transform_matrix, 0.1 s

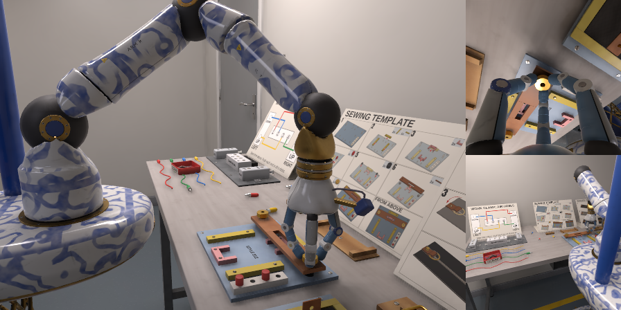R 481 -216 48, 0 0 -100, -100 2 0, 22, tips 0 -20 146, 16 9 145, -15 9 146. Base. Camera 177 -697 360, 31 93 -22, 95 -32 0
matrix: -0.016 -1.000 -0.002 0.481 -1.000 0.016 -0.004 -0.216 0.004 0.002 -1.000 0.048; gripper: 0.022; thumb: 0.000 -0.020 0.146; index: 0.016 0.009 0.145; middle: -0.015 0.009 0.146
base: 0.000 0.000 0.000

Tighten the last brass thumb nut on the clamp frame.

matrix: -0.207 -0.978 -0.003 0.481 -0.978 0.207 -0.003 -0.215 0.004 0.003 -1.000 0.048; gripper: 0.007; thumb: 0.000 -0.017 0.145; index: 0.013 0.007 0.144; middle: -0.012 0.006 0.145
